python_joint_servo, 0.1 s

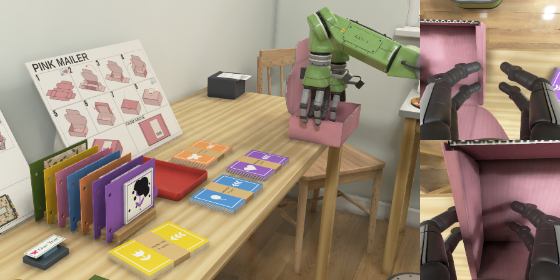R joints -16 -14 53 66 128 134 56, 464 -99 799, 1 -3 -100, 1 100 -3, 61, tips 19 -38 146, 18 39 147, -18 38 147, -18 -38 146. L joints -10 -25 80 53 53 -137 -29, 462 123 861, 1 -2 -100, 2 100 -2, 28, tips 18 23 147, 18 -22 145, -18 -21 145, -18 23 147. Torso joints 686. Base. Camera 124 1471 1278, 41 -84 -34, -89 -45 2
right.servo_j([-0.271, -0.238, 0.934, 1.145, 2.239, 2.342, 0.976])
right.gripper.move(0.061)
right.move_thumb(0.019, -0.038, 0.146)
right.move_index(0.018, 0.039, 0.147)
right.move_middle(-0.018, 0.038, 0.147)
right.move_ring(-0.018, -0.038, 0.146)
left.servo_j([-0.178, -0.432, 1.390, 0.926, 0.927, -2.394, -0.502])
left.gripper.move(0.028)
left.move_thumb(0.018, 0.023, 0.147)
left.move_index(0.018, -0.022, 0.145)
left.move_middle(-0.018, -0.021, 0.145)
left.move_ring(-0.018, 0.023, 0.147)
torso.move(0.686)
base.move(0.000, 0.000, 0.000)

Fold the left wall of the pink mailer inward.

right.servo_j([-0.278, -0.236, 0.925, 1.135, 2.228, 2.334, 0.981])
right.move_index(0.018, 0.038, 0.148)
right.move_middle(-0.018, 0.035, 0.147)
left.servo_j([-0.193, -0.433, 1.410, 0.906, 0.923, -2.416, -0.473])
left.gripper.move(0.031)
left.move_index(0.018, -0.024, 0.148)
left.move_middle(-0.018, -0.025, 0.148)
torso.move(0.684)
